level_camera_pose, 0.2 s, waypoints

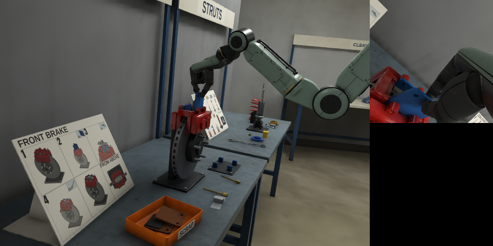R 72 146 1188, 1 94 34, -85 -17 50, 0, tips 19 45 148, 22 64 150, 8 54 75, -13 52 68. Base. Camera 1241, 2 22 97, 100 -9 0
R518537547501594534415483550000t500500500i500500500m500500500r500500500 B500500500

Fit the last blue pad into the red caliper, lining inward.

R519537547501594534415483550000t503513496i503486494r500499500
